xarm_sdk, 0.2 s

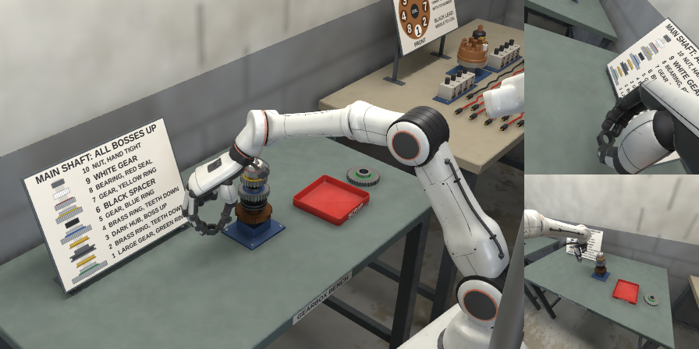R 712 229 134, -1 0 -100, 55 84 -1, 25, tips 22 43 176, 34 89 178, 9 89 178, -14 61 79, -31 59 72. Base. Camera -439 1083 1202, 63 -56 -54, -66 -75 1
arm.set_servo_cartesian([711.9, 229.2, 134.1, -179.6, -0.3, 147.0])
arm.set_gripper_position(156)
arm.move_thumb(21.8, 42.8, 175.9)
arm.move_index(33.6, 89.5, 178.3)
arm.move_middle(9.0, 88.6, 177.7)
arm.move_ring(-14.5, 61.1, 79.1)
arm.move_little(-31.3, 59.1, 71.9)
base.move(0.0, 0.0, 0.0)

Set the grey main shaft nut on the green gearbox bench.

arm.set_servo_cartesian([707.1, 244.8, 86.9, -180.0, 0.0, 146.8])
arm.set_gripper_position(62)
arm.move_thumb(23.5, 56.0, 172.3)
arm.move_index(32.0, 80.6, 175.9)
arm.move_middle(9.0, 83.9, 176.1)
arm.move_ring(-14.8, 61.5, 78.8)
arm.move_little(-30.4, 58.6, 72.7)
base.move(0.1, 0.1, 0.0)
